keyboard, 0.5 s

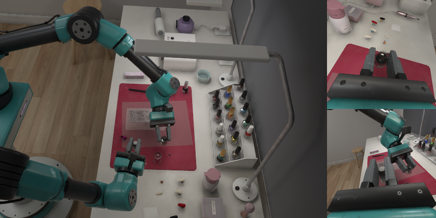R -43 922 536, 16 -4 99, 99 -1 -17, 16. L 63 1024 623, 14 37 -92, -99 1 -15, 27. Camera 1136, 5 80 60, 100 -6 0

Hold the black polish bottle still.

R> d18 w54 q22 x16 L> a58 r7 w9 e24 x27
